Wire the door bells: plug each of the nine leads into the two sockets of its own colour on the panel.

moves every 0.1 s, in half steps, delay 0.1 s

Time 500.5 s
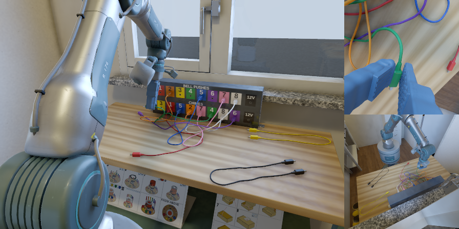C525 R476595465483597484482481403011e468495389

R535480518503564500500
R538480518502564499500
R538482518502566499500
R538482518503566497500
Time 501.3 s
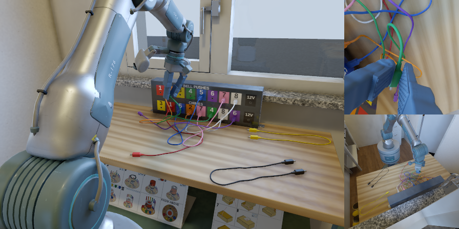C525 R493588475480598506410484461011e476493385

R549490522502566499500
R552500525502566499500
R552508525500564497500
R540526524500556497500
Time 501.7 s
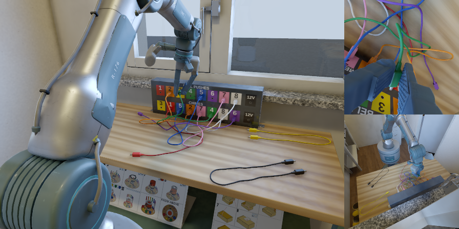C525 R503587480486598515401485508011e479494385

R525538524502546496500
R515536524502530499500
R513524525502514499500
R510512515
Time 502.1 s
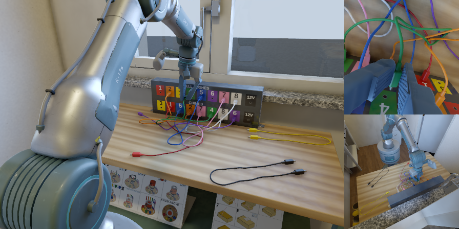C525 R508594485492598518407486535011e481498389

R503502503502502499500
hold
hold
hold
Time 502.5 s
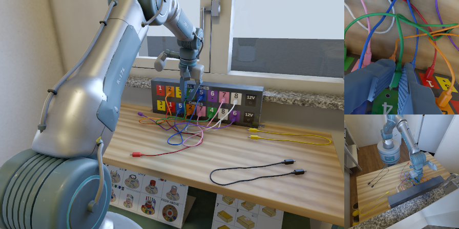C525 R510596487493598519408486537011e481500390

hold
R504498505500502500500
R507500512500504500500
R507500512
R505498509
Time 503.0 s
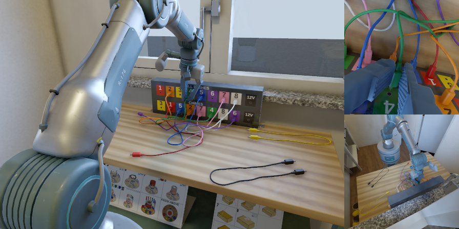C525 R510596489493598518409487539011e482502392

R506494508
R506496508
R505496509
R505498509
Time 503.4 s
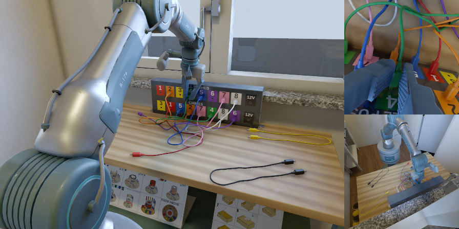C525 R512596491493598518409486539011e483504393

R507496515
R510496515
R510496515
R509496511
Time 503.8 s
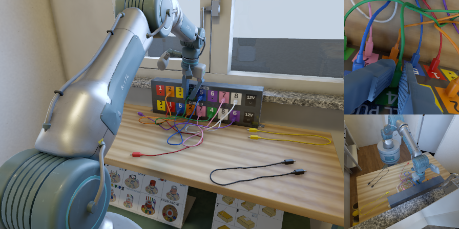C525 R512596493493598518409486539011e483507395

R509496511
hold
hold
R505496503
R502496496
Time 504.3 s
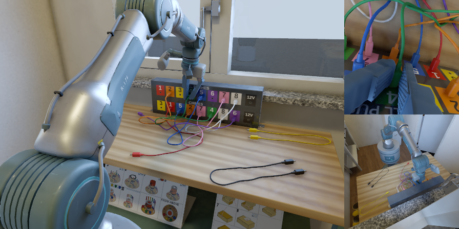C525 R512596493493598518409486539011e484509396

R501496494
hold
hold
R501496494500502500510
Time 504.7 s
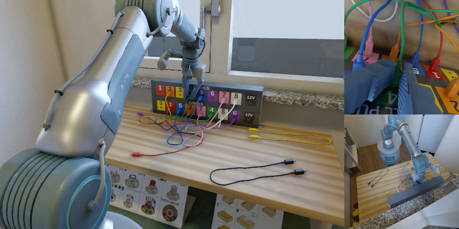C525 R512596493493598519409486538011e483507395

hold
hold
hold
hold
hold
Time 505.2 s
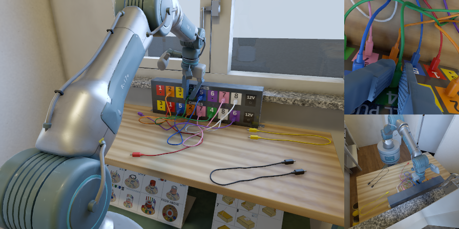C525 R512596493493598519409486539011e483507395

hold
R502496496
R502494496
R500478490
R490460488502498499500
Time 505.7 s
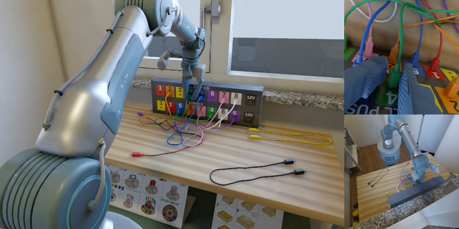C525 R512596493493598519409486539021e483506395

R461460496504490499500
R426474511504480499513
R403486523507468499500
R390490531513460500500
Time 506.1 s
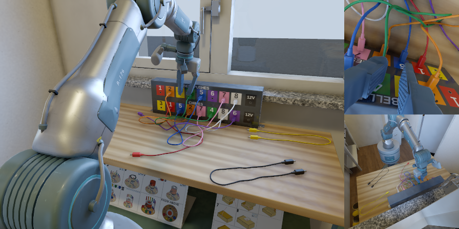C525 R504590493492598520406486532023e479502393

R386492532516454500500
R386494532514450501500
R388502530514448504500
R392514529515448506500
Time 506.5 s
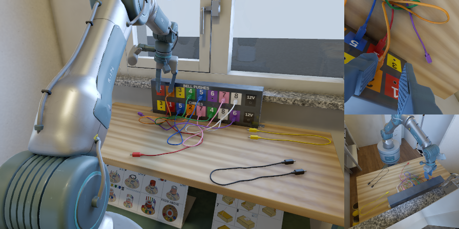C525 R480589501485596525401485499034e470501394

R402538526515452506500
R417560522514456507500
R448576512508466506500
R481576505507476505500
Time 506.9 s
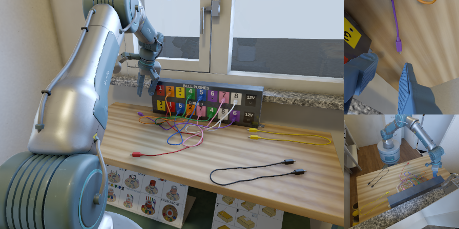C525 R461595506474593527407484466034e465506399

R499564498505486503500
R502550496503494503500
R499526496501498502500
R500508497
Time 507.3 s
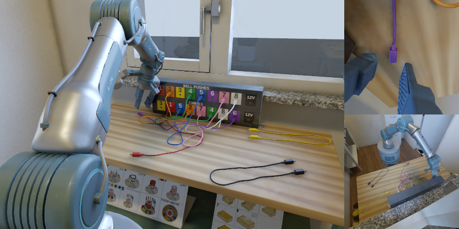C525 R457611507467591526415483451034e466513404

hold
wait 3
R500496497
R500494497
hold
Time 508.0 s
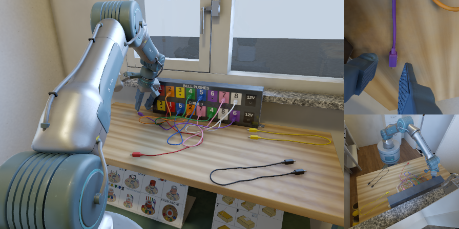C525 R457613507467591526415483451034e466513404

hold
hold
R500516500500500500488
R500532503
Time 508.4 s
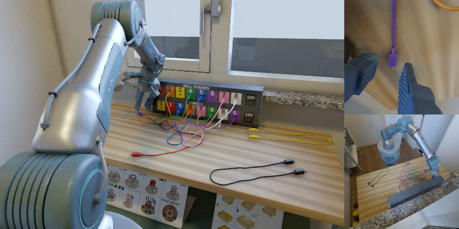C525 R457612507467591526415483451034e466513404

R500534500
R500520500
R500514497
R500512497
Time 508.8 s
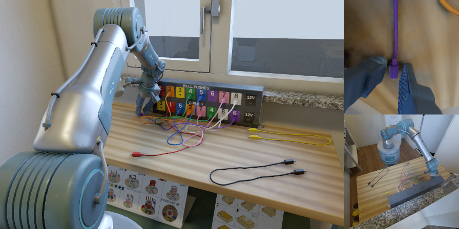C525 R457619508467591526415483451022e466517406

hold
hold
R500502497500500500478
hold
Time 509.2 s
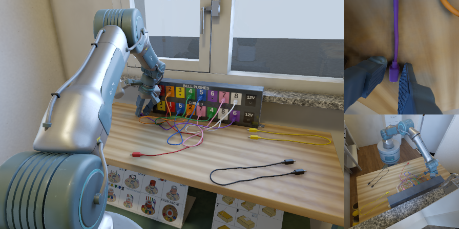C525 R457620508467591526415483451022e466518407

hold
hold
R500500497
R500490497
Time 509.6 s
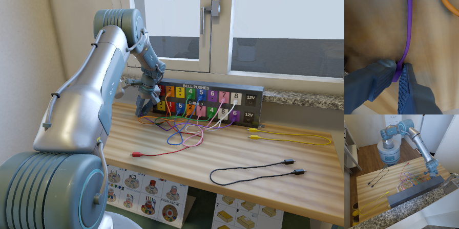C525 R457620508467591526415483451010e466518407

R500476497
R500458497
R499454496
R499468496
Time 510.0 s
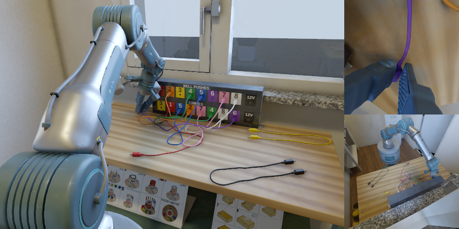C525 R457615508467591526415483451010e466516405

R500486497
hold
hold
R500492497
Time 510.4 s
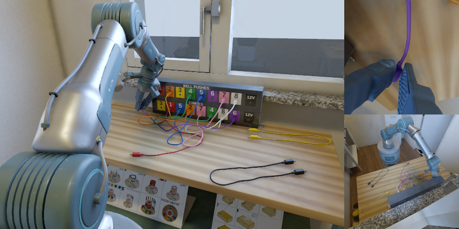C525 R457613508467591526415483451010e466514405

R500466497500502500500
R502436496500504500500
R509408492500510500500
R521398485500518500500
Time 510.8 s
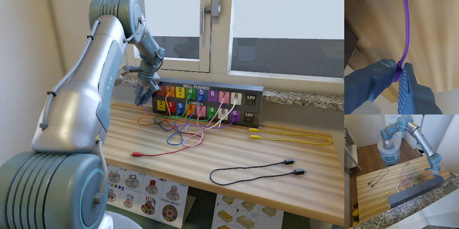C525 R457604508467591527414483453010e466511403

R548408473502524499500
R576428460500528497500
R597456451500532500500
R605478448500534500500
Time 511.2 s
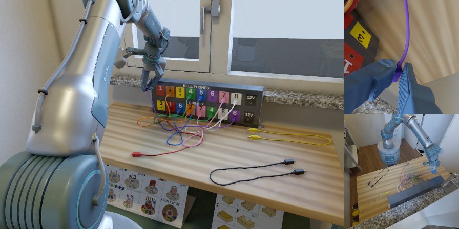C525 R469587502474591533406484470010e468499393

R608494445500536497500
R609496444500538497500
R609498444500538497500
R609498444499536498500
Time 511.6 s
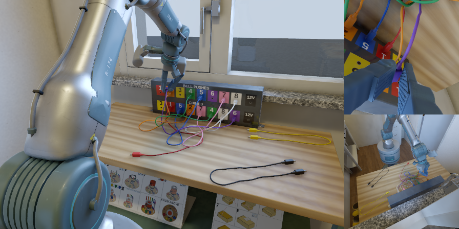C525 R492586491484590539401484496010e474490383

R609498444497534497500
R609498444497534497500
R606502446500530497500
R601508453500526497500
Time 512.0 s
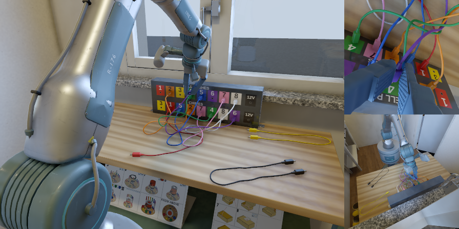C525 R512586481493591541403485518010e480486375

R580524471500520497500
R556538493499514498500
R531536513499508498500
R518524522
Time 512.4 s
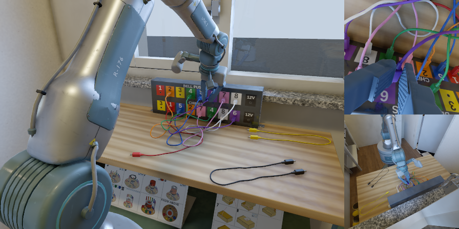C525 R530591475500591542406486532010e486488374

R506508516502502499500
R501500504
R499496498
hold
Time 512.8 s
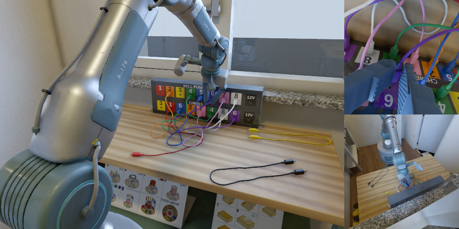C525 R532595478502591542407486534010e488491377

R500498500
R503498503
R505498509
R506496511
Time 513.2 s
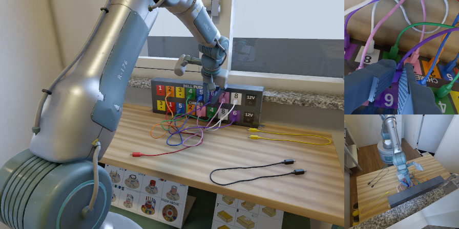C525 R532595478502591542407486534010e488492378

R505496509
R504496507
R504498507
R505498509
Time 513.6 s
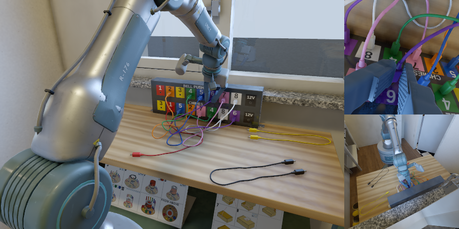C525 R534595481502591542407486534010e489493379

R506496511
R506496513
R510494518
R510496515
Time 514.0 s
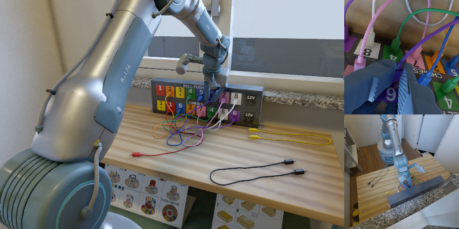C525 R534595483501591541407486534010e490495381

R510496512
R509496511
R508496509503502497500
hold
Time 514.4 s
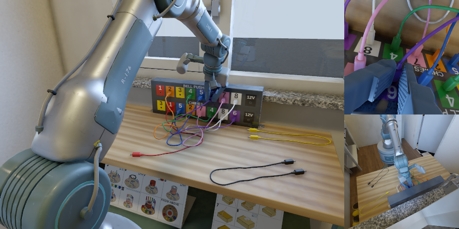C525 R534595484501591541407486534010e490497382

hold
R506496501
R502496493
hold
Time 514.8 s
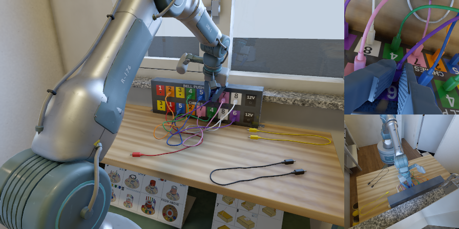C525 R534595484502591541407486534010e490496382

hold
R502496493500500500511
hold
hold
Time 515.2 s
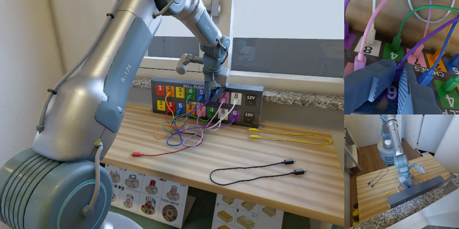C525 R534595484502591542407486534010e490495381

hold
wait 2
R501494494
R500478484
R501464470500496500513
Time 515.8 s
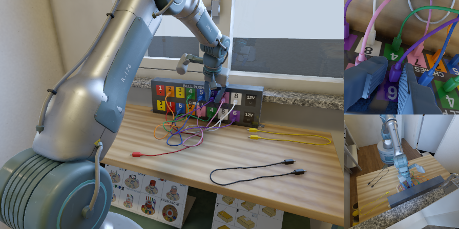C525 R534595483502591542407486534021e490495381

R524464454496478501500
R548478442491460502500
R563492441490448503500
R561496442487440503500
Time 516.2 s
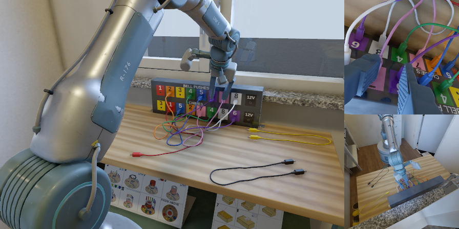C525 R539589475495592539403487520034e493493376

R558498444486438501500
R556498449486438499500
R553498451485438497500
R551498452486438496500
